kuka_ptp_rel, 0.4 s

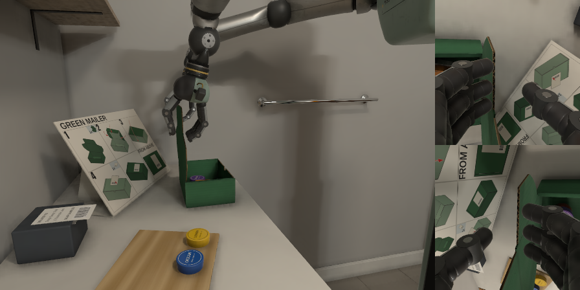R joints 86 18 -110 45 -49 17 -78, 769 -153 248, 27 27 -92, -87 -35 -36, 30, tips 0 -24 145, 23 23 147, 0 23 147, -23 23 146. L joints 90 21 -110 80 -62 -11 -5, 656 117 237, 29 0 -96, 86 44 26, 29, tips 0 24 145, 23 -22 146, 0 -22 146, -23 -23 146. Torso joints 928. Base. Camera 416 783 355, 21 -95 -22, -98 -21 -2

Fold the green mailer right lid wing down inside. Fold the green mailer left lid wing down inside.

R: PTP_REL {A1 -1.17, A2 -2.64, A3 -0.91, A4 -4.37, A5 0.75, A6 1.58, A7 -0.64}
R: GRIP(29.9)
L: PTP_REL {A1 -0.06, A2 0.07, A3 -0.03, A4 -0.08, A5 0.13, A6 0.02, A7 -0.14}
L: GRIP(29.4)
